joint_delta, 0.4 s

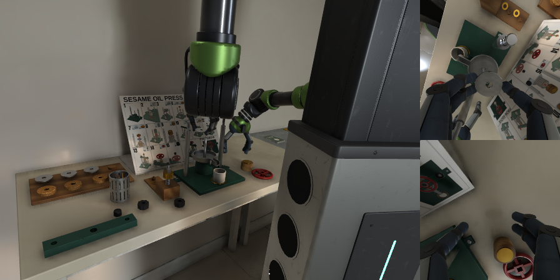R joints -19 18 59 41 -65 86, 558 8 877, 14 1 -99, 10 -100 0, 76, tips 0 -47 146, 12 46 147, -12 46 147. L joints -16 -7 110 -36 -86 -116, 450 182 999, 0 0 -100, 64 77 0, 40, tips 0 28 145, 12 -30 147, -12 -29 146. Torso joints 816. Base. Camera -403 313 1242, 93 -18 -31, -17 -98 8

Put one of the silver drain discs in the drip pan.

R500500499500500499501t500500500i500501500m500501500 L471493487495502538485t500493498i500507499m500505499 B500500500
